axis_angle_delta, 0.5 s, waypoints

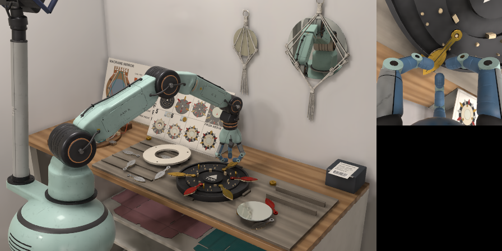R 623 -158 58, 3 -1 -100, -11 99 -1, 23, tips 0 -18 133, 18 10 133, -17 10 133. Base. Camera -853 -1163 950, 71 59 -38, 63 -77 -2

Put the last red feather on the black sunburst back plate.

position: -0.1 0.0 5.2; rotation: 0.03 1.00 0.02 1.3; gripper: 1.0; thumb: 0.0 0.5 0.0; index: -0.8 -0.4 -0.1; middle: 0.8 -0.5 -0.1
base: 0.0 0.0 0.0
